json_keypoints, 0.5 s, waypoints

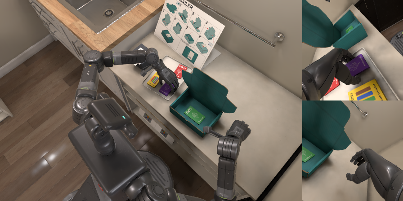R 500 -226 954, 17 4 -98, 96 22 18, 40, tips 15 19 124, 21 75 126, 3 74 125, -13 75 121, -28 77 109. L 489 219 800, -1 -1 -100, -22 98 0, 70, tips 15 -5 124, 21 -89 126, 4 -90 125, -13 -90 122, -27 -91 109. Base. Camera 65 -318 1979, 22 40 -89, 78 -63 -9
{"right": {"points": [479.7, -231.2, 1072.5, 471.3, -232.9, 949.1, 529.1, -219.6, 959.7], "thumb": [14.9, 19.0, 124.2], "index": [21.1, 74.5, 125.8], "middle": [3.4, 74.1, 125.4], "ring": [-12.7, 74.7, 121.5], "little": [-27.5, 76.9, 109.2]}, "left": {"points": [490.0, 219.8, 920.1, 479.4, 263.0, 799.9, 499.3, 175.4, 800.3], "thumb": [14.8, -4.5, 124.3], "index": [21.3, -89.3, 125.6], "middle": [4.1, -89.5, 125.3], "ring": [-12.8, -90.0, 121.9], "little": [-27.5, -90.9, 108.6]}, "base": [0.0, 0.0, 0.000]}

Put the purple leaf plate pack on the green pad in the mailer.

{"right": {"points": [480.2, -231.1, 1072.4, 471.4, -233.1, 948.9, 529.7, -219.6, 959.5], "thumb": [15.0, 19.0, 124.1], "index": [21.1, 74.6, 125.9], "middle": [3.3, 74.4, 125.5], "little": [-27.1, 77.2, 109.5]}, "left": {"points": [489.2, 219.7, 917.6, 479.9, 258.0, 797.4, 497.6, 180.1, 797.8], "thumb": [14.8, -9.5, 124.3], "index": [21.3, -85.3, 125.6], "middle": [4.0, -84.3, 125.1], "ring": [-12.8, -86.0, 121.9], "little": [-27.5, -86.4, 109.6]}, "base": [0.1, 0.0, 0.000]}
